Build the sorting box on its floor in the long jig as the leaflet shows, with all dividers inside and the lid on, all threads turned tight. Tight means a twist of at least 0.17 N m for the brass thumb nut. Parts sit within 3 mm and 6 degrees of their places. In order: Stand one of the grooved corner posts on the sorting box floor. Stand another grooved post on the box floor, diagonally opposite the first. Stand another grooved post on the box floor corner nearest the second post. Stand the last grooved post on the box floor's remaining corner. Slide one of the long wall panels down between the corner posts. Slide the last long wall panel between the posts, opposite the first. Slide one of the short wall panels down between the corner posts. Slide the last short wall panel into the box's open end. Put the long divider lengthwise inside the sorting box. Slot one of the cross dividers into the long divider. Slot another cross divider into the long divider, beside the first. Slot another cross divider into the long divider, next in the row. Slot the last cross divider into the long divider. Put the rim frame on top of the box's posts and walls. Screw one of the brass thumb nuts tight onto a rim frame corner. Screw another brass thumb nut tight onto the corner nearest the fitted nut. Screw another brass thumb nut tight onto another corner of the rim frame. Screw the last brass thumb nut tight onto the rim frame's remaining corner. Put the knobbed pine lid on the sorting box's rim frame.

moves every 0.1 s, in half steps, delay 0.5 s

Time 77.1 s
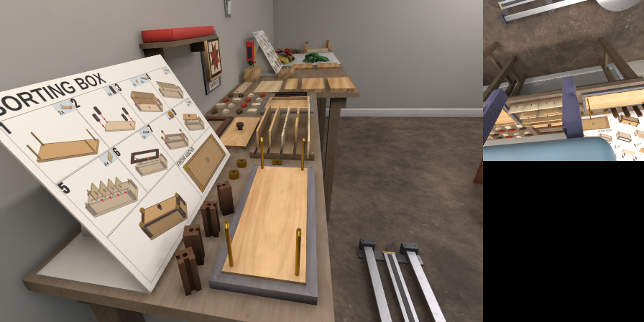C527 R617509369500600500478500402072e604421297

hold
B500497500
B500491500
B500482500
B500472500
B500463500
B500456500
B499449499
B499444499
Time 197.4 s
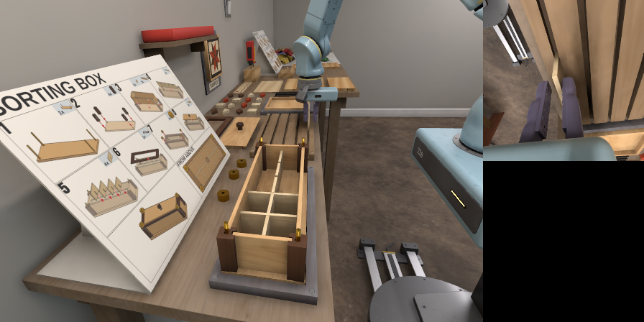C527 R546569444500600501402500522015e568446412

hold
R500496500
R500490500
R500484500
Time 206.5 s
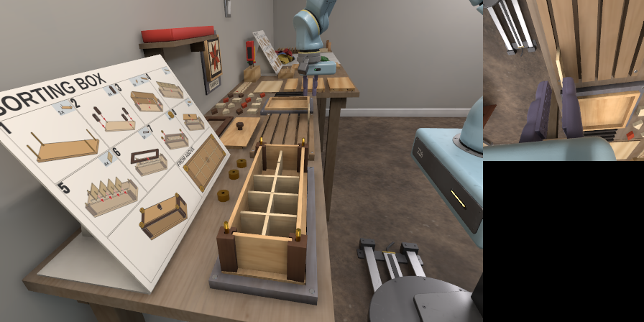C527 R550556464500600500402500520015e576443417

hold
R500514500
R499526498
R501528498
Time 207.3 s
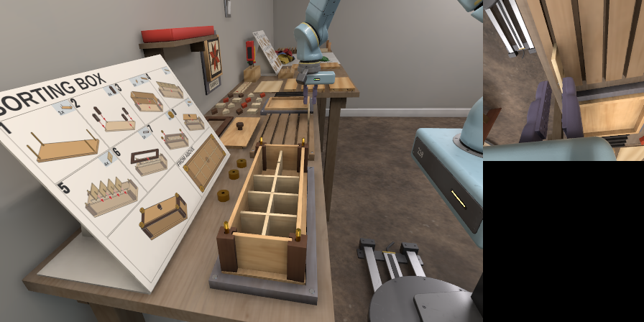C527 R550563465500600500402500522015e574447421

R502504499
hold
hold
R500500500500500500485
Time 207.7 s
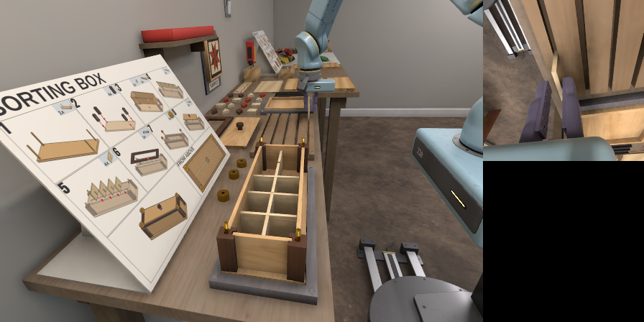C527 R551568465500600500402500522015e572450423

hold
hold
hold
hold
hold
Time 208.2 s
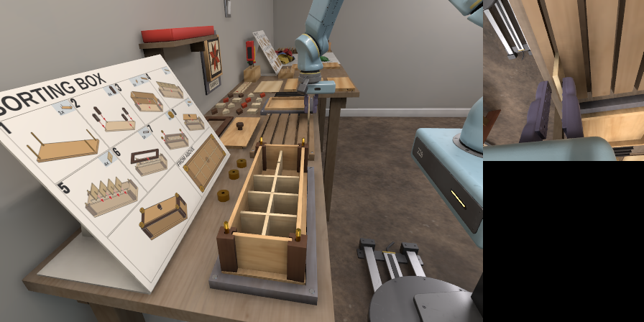C527 R551569465500600500402500522015e572450423

R498498501
R500492500
R500486500
R500482500
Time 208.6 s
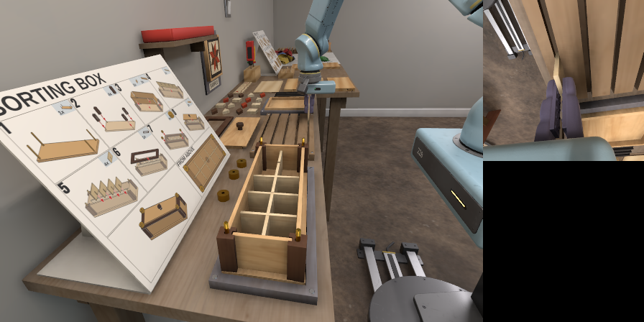C527 R551569465500600500402500522004e572450423

R500478500
R500464500
R500446500
R498426492500498500500
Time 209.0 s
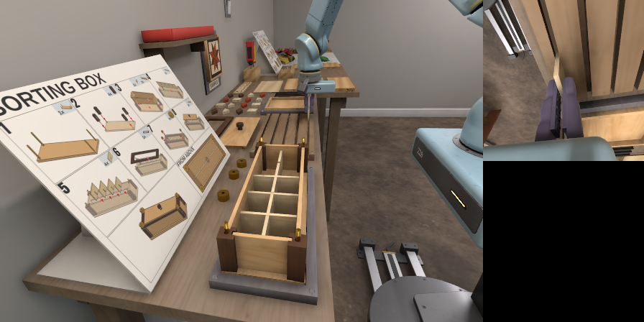C527 R551568465500600500402500522003e573449423

R495414481500492500500
R485432452500478500500
R475462424499466498500
R470484407499458498500
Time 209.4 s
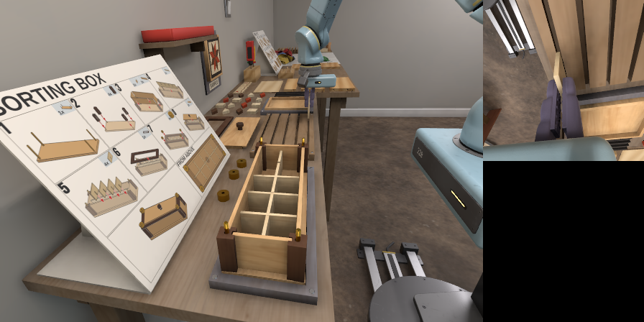C527 R551561465500600500402500522003e575445419

R471494402500456500500
R469500403500456500500
R467502403500456500500
R468500401500456500500
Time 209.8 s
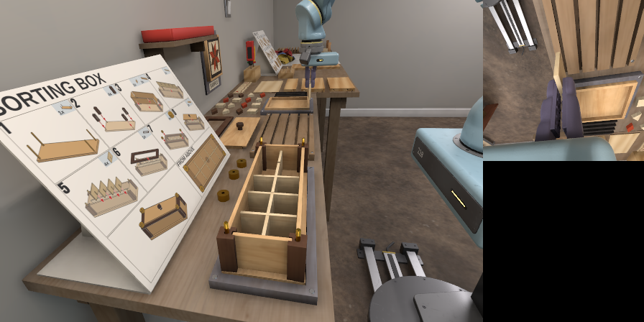C527 R548546457500600500401500511003e580435407

R469500403500456500500
R469500403500456500500
R469500403500456500500
R468500401498456501500
